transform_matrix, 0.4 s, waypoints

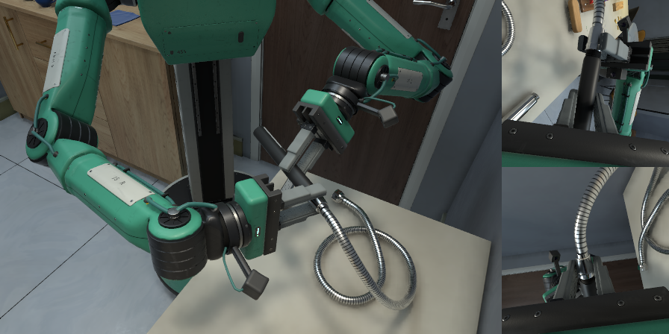R 699 54 190, -20 98 -7, 8 -5 -100, 23. L 621 48 185, 49 -71 -51, 1 -58 82, 23. Camera 1063 -138 605, -73 19 -66, 25 97 1
right matrix: 0.976 0.079 -0.204 0.699 0.208 -0.053 0.977 0.054 0.066 -0.995 -0.069 0.190; gripper: 0.023
left matrix: 0.873 0.013 0.488 0.621 0.405 -0.578 -0.709 0.048 0.273 0.816 -0.509 0.185; gripper: 0.023

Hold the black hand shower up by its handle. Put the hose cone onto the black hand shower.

right matrix: 0.982 0.132 -0.138 0.696 0.190 -0.599 0.778 0.056 0.020 -0.790 -0.613 0.191; gripper: 0.000
left matrix: 0.874 0.016 0.486 0.622 0.403 -0.581 -0.707 0.047 0.271 0.814 -0.514 0.185; gripper: 0.000
